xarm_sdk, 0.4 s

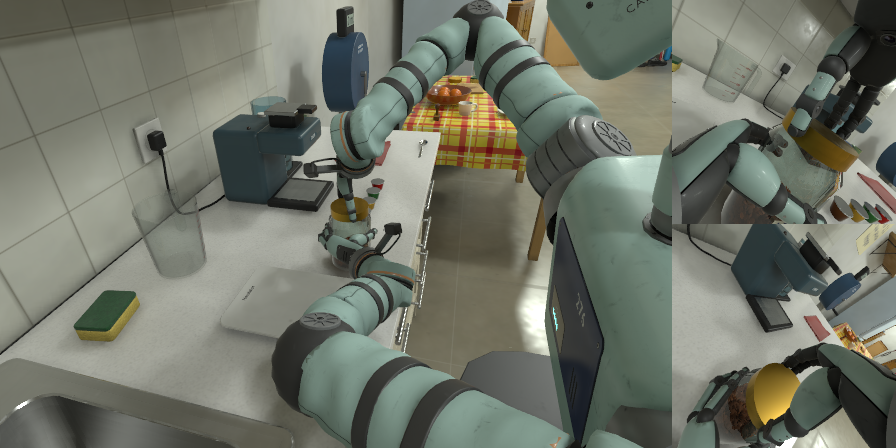R 412 -333 128, 0 0 -100, 35 -94 0, 65, tips 6 3 105, 21 79 106, 5 81 105. L 414 -339 69, 9 -98 -17, -100 -9 -1, 78, tips 14 12 102, 19 -80 106, 5 -77 107. Camera 219 335 517, 26 -81 -52, -96 -28 -5
right.set_servo_cartesian([411.7, -332.6, 127.5, -179.8, -0.1, 20.4])
right.set_gripper_position(685)
right.move_thumb(5.9, 2.5, 104.6)
right.move_index(21.4, 79.4, 105.6)
right.move_middle(5.1, 80.8, 105.2)
left.set_servo_cartesian([414.2, -339.3, 69.4, -175.5, -80.2, -89.0])
left.set_gripper_position(826)
left.move_thumb(14.1, 12.4, 102.1)
left.move_index(18.9, -80.2, 106.5)
left.move_middle(5.2, -76.9, 106.9)

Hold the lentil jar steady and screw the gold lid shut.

right.set_servo_cartesian([410.2, -336.5, 129.0, -179.6, 0.0, 11.9])
right.set_gripper_position(531)
right.move_thumb(22.3, 40.3, 98.6)
right.move_index(15.9, 50.4, 103.6)
right.move_middle(3.2, 63.6, 103.2)
left.set_servo_cartesian([417.8, -338.8, 66.7, -180.0, -80.0, -83.6])
left.set_gripper_position(660)
left.move_thumb(13.0, -7.4, 105.4)
left.move_index(16.8, -54.3, 107.1)
left.move_middle(4.0, -60.1, 103.9)
